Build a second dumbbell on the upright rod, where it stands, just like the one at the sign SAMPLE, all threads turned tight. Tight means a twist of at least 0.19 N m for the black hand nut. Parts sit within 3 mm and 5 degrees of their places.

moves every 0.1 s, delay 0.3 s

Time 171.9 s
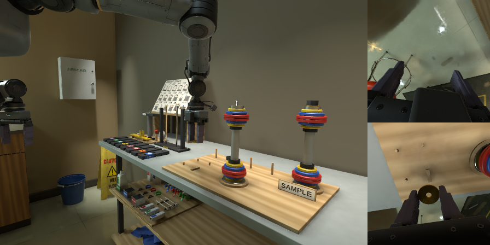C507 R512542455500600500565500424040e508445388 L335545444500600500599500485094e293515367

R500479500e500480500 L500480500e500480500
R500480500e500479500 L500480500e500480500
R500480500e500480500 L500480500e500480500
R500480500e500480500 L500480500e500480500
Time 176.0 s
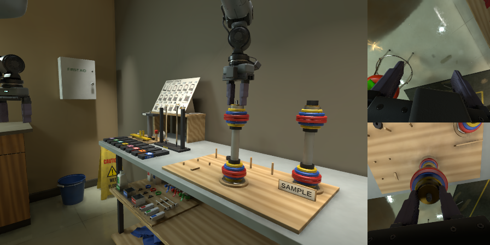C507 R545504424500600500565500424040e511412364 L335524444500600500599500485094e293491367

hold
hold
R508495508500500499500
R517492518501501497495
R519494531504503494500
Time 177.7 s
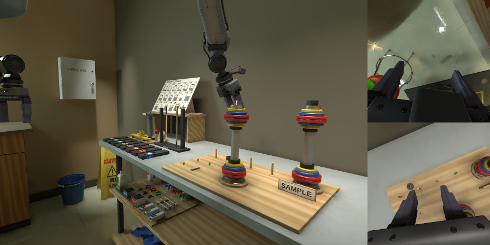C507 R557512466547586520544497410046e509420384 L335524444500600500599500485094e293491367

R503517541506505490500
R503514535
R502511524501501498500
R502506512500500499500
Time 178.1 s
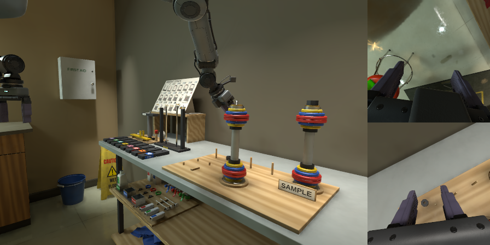C507 R559519483563574523535500406046e504428399 L335524444500600500599500485094e293491367

hold
hold
hold
R500501500
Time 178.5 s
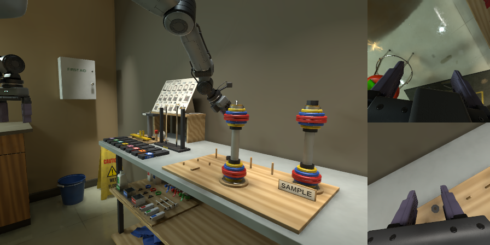C507 R560523492566571523533500406046e496435412 L335524444500600500599500485094e293491367

R500504500e500502501 L500504500e500504500
R499510500e500509501 L500510500e500510500
R499517500e500516500 L500516500e500517500
R500523500e499521501 L500522500e500520499
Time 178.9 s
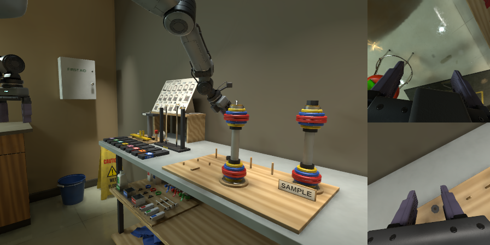C507 R560523492566571523533500406046e495435412 L335524444500600500599500485094e293491367

R500525500e498524502 L500526500e499520499
R500522500e499522501 L500523500e499519499
R500520500e500519500 L500519500e500519500
R501519500e500519500 L500518500e500520500
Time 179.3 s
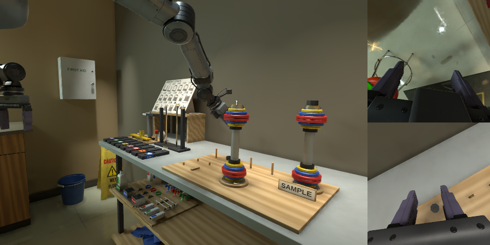C507 R560533492566571524533500406046e495444413 L335534444500600500599500485094e293500367

R500519500e501519500 L500519500e500520500
R500520500e500520500 L500521500e500520500
R500519500e500520499 L500520500e500520500
R500520500e500520500 L500520500e500520500
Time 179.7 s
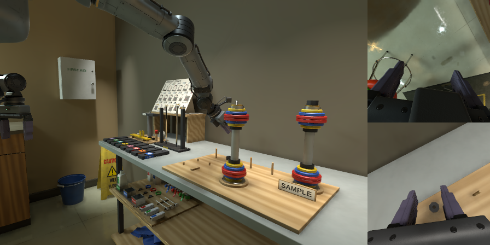C507 R560541492566571524533500406046e495451413 L335542444500600500599500485094e293506367

R500520500e500519500 L500519500e500520500
R500519500e501519499 L500519500e500520500
R500515500e503517498 L500515500e501520501
R501509500e503511497 L500509500e501516501
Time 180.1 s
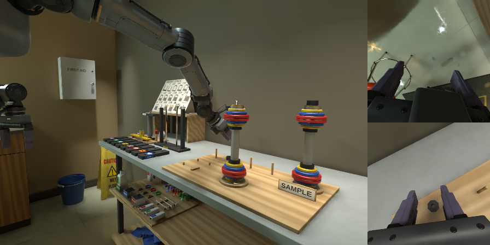C507 R560550492566571523533500406046e495460413 L335551444500600500599500485094e293515367

hold
R500500500
hold
hold
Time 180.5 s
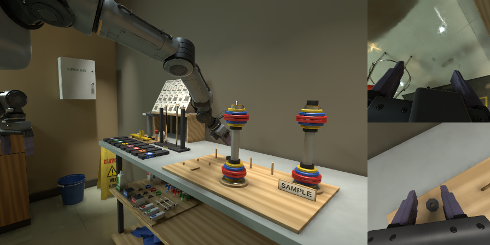C507 R560555492567571524533500406046e495467412 L335556444500600500599500485094e293524367

hold
R500511500
R500522500
R498528500500499500500
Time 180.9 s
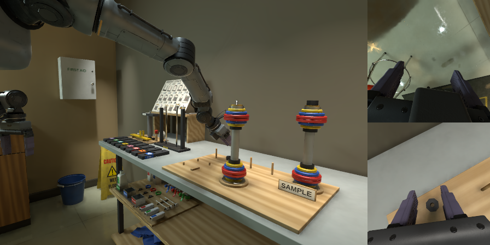C507 R560555492566571523533500406046e496467412 L335556444500600500599500485094e293524367

R499528501 L500500500
R500522500
R500516500
R500508500
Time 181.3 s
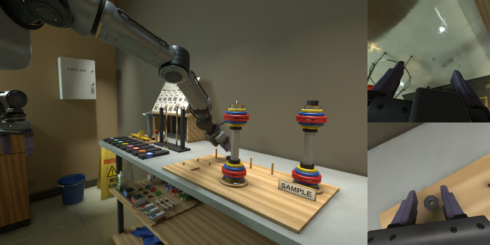C507 R559565492566571524534500406046e492472415 L335556444500600500599500485094e293524367

hold
hold
R501500500
hold
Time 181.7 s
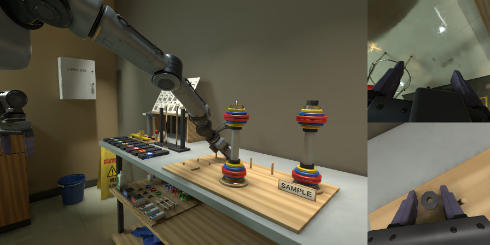C507 R559571492566571524534500406046e486478419 L335556444500600500599500485094e293524367

hold
R500500500500500500460
R500500499500500500460
R500500499500500500460
hold
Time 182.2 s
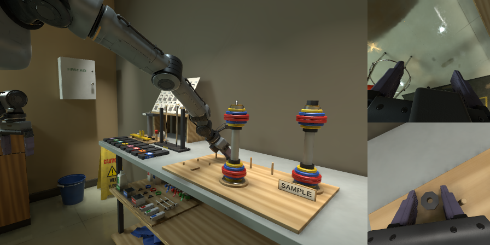C507 R559571492566571524534500406046e485478419 L335556444500600500599500485094e293524367

hold
R500500501500500500468
hold
hold
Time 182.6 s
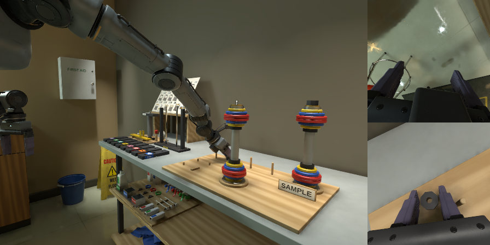C507 R559571492566571524534500406032e486478419 L335556444500600500599500485094e293524367

R500500500
hold
hold
R500498500 L500498500
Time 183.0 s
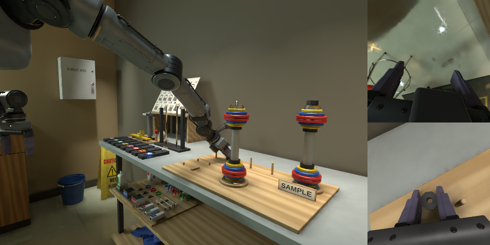C507 R559571492566571524534500406031e486478419 L335556444500600500599500485094e293524367

R500493500e501493500 L500493500e500493500
R501486500e499486501 L500487500e500485499
R500480500e500480500 L500481500e500480500
R499476500e505476497 L500476500e501480501
R500476500e505476497 L500475500e501481502
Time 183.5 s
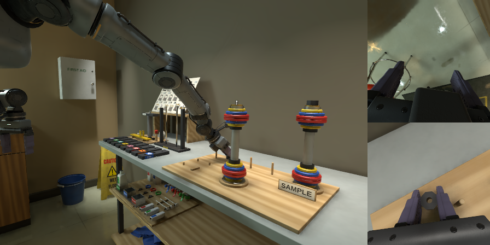C507 R560568492566571524534500406031e486477419 L335554444500600500599500485094e293523367

R500479500e502479499 L501479500e500481501
R500481500e500481500 L500481500e500480500
R500481500e500481500 L500481500e500480500
R500481500e500480500 L500481500e500480500
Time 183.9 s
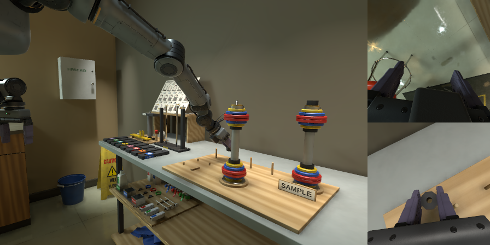C507 R560557492566571524534500406031e488465418 L335543444500600500599500485094e293512367

R500481500e500481500 L500481500e500480500
R500481500e500480500 L500481500e500480500
R500481499e500481500 L500481500e500480500
R500480500e500480500 L500480500e500480500
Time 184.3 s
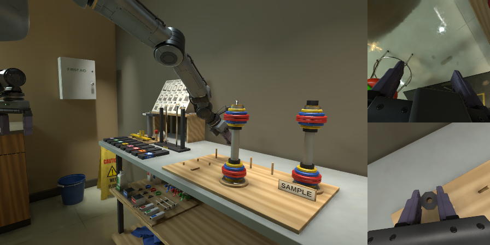C507 R559548492566571524534500406031e487456418 L335534444500600500599500485094e293503367

R500482500e499481501 L500482500e500480500
R500487500e494486504 L500487500e499480499
R500494500e494493503 L500494500e499487499
Re497498501
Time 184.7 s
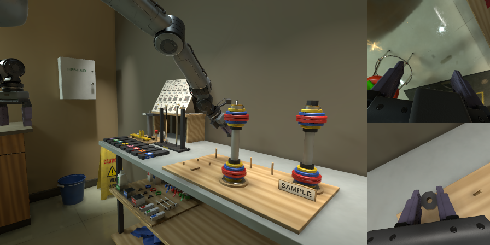C507 R560541492566571524534500406031e487449418 L335526444500600500599500485094e293497367

hold
L500499500
hold
R500499500
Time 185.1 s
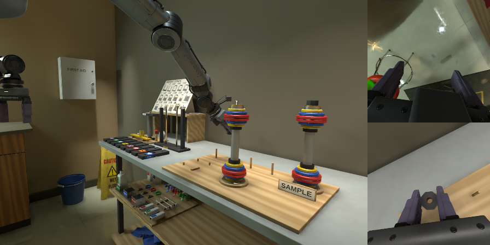C507 R559539492566571524534500406031e485446419 L335524444500600500599500485094e293491367

R500491498
R500480494
R500471485500498500500
R497468476500496500500
R496467469500495500500
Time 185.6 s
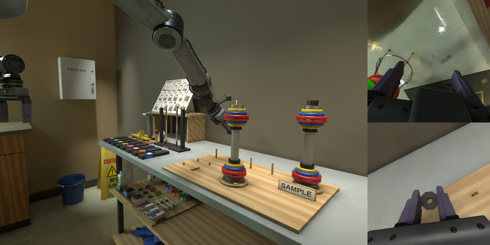C507 R559537492566571524534500406031e488444418 L335524444500600500599500485094e293491367

R496466466500493500500
R495467463500492500500
R495469460500491501500
R495472459500490501500
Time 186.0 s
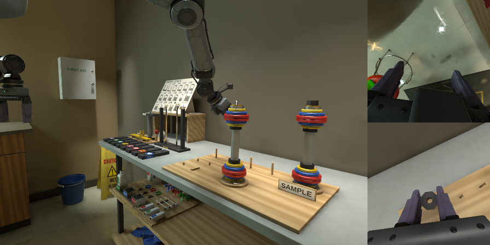C507 R558523482565570528539500408031e503431400 L335524444500600500599500485094e293491367

R495474458500490500500
R494476457500491500500
R494478456500491500500
R495480455500492500500
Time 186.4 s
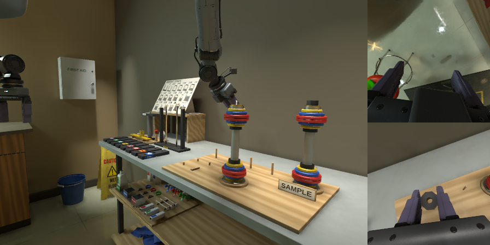C507 R556509465561571536551500414031e511419374 L335524444500600500599500485094e293491367

R494482454500493500500e488479450
R495486459500495500500e486483457
R496492468e488486470
R497497481e493492484
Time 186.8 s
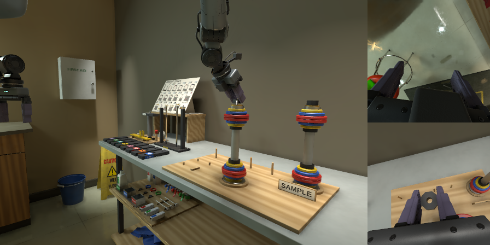C507 R553499445556571543561500421031e509408351 L335524444500600500599500485094e293491367

R499499492
hold
hold
hold
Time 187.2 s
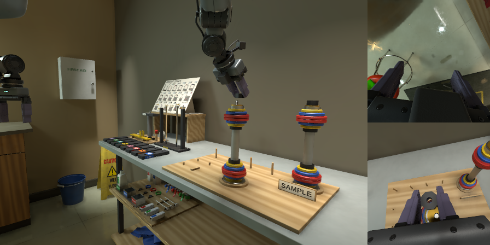C507 R551495431554570546565500424031e504402337 L335524444500600500599500485094e293491367

R500500499
R497500496
R494501492
R493501490
R493501491500499501500
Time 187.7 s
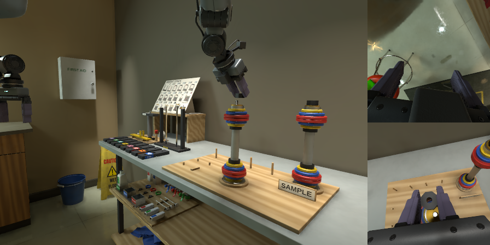C507 R551495431554570546565500424031e504402336 L335524444500600500599500485094e293491367

R495501494
R497502496500500500500
R498503498
R500503500
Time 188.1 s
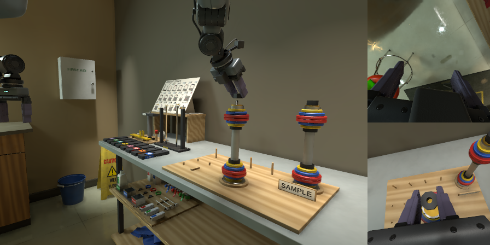C507 R548495427553571546565500424031e502400334 L335524444500600500599500485094e293491367

R500504501
R500505500
R500506500
R500505500
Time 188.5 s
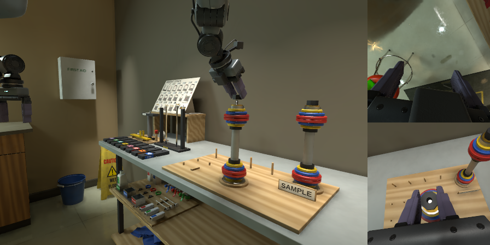C507 R548497426553571546565500424031e502400333 L335524444500600500599500485094e293491367

hold
hold
hold
R500501500500500500513
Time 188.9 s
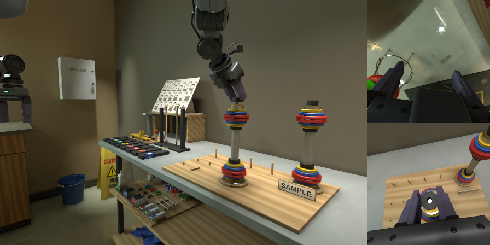C507 R547499426553571546565500424031e503400335 L335524444500600500599500485094e293491367

hold
hold
hold
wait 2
R500500500499500502500
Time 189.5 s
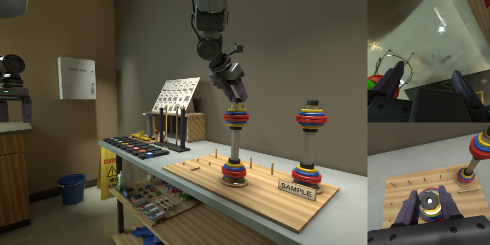C507 R547499426553571546565500424044e503400335 L335524444500600500599500485094e293491367

R499500499496500505500
R499500499493500507500
R499501500491500510500
R499501500490500512500
